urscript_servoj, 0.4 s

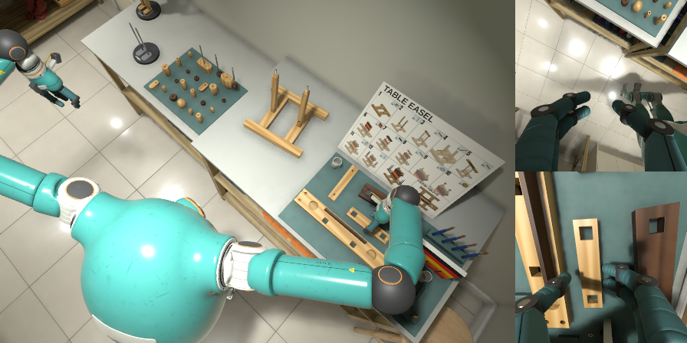R joints 43 116 -52 96 -64 62 -163, 357 -583 51, -3 2 -100, 92 -38 -4, 44, tips 0 -52 145, 12 10 147, -12 10 146. L joints 81 121 -37 110 -59 104 -67, 341 441 302, 0 0 -100, 0 -100 0, 30, tips 0 25 146, 12 -23 147, -12 -23 147. Torso joints 416. Base. Camera 22 -297 1102, 33 13 -93, 32 -95 -2
servoj([0.7497, 2.0283, -0.9051, 1.6715, -1.1200, 1.0737, -2.8409]) # right
rq_move(165) # right
set_thumb([0.000, -0.052, 0.145]) # right
set_index([0.012, 0.010, 0.147]) # right
set_middle([-0.012, 0.010, 0.146]) # right
servoj([1.4192, 2.1076, -0.6409, 1.9242, -1.0292, 1.8154, -1.1626]) # left
rq_move(193) # left
set_thumb([0.000, 0.025, 0.146]) # left
set_index([0.012, -0.023, 0.147]) # left
set_middle([-0.012, -0.023, 0.147]) # left
set_torso([0.416])
set_base([0.000, 0.000, 0.0000])

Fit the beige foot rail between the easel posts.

servoj([0.7325, 1.9802, -0.9069, 1.6644, -1.1677, 1.0528, -2.8203]) # right
set_middle([-0.012, 0.009, 0.146]) # right
rq_move(194) # left
